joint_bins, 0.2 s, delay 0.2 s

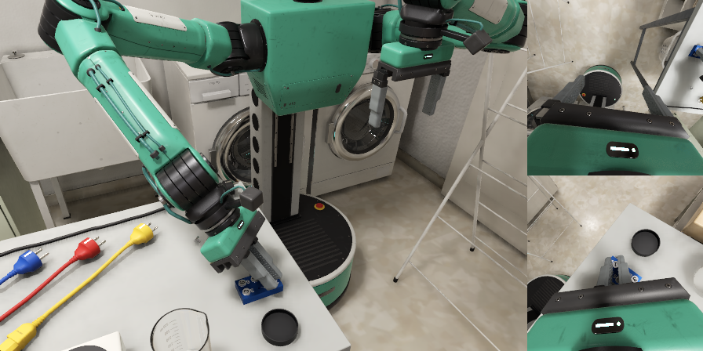R joints -49 122 26 97 142 -28 131, 660 -387 30, 46 46 -76, 71 -70 1, 11. L joints 103 2 -75 75 -81 108 -104, 571 -91 227, 0 0 -100, 0 -100 0, 110. Torso joints 518. Camera 1022 -559 507, -75 33 -57, 40 92 0

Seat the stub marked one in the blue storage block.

128 127 128 128 128 127 128 61 128 128 128 128 128 128 128 255 128
